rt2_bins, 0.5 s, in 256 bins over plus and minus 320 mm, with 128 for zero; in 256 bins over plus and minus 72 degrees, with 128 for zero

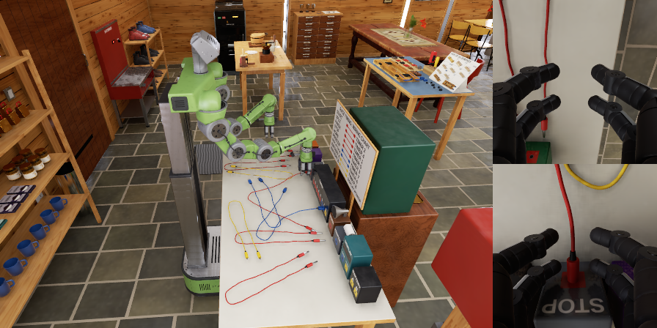R 572 56 848, -2 1 -100, -1 100 1, 30, tips 18 -23 147, 18 23 146, -18 23 147, -18 -23 147. L 399 412 902, 0 0 -100, 0 100 0, 30, tips 18 23 147, 18 -23 147, -18 -23 147, -18 23 147. Base. Camera 186 -1363 1918, 2 82 -57, 100 -5 -3

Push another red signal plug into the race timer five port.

0 126 125 137 128 128 128 194 128 128 128 128 128 128 128 128 128 128 128 128 128 128 128 128 128 128 194 128 128 128 128 128 128 128 128 128 128 128 128 128 128 128
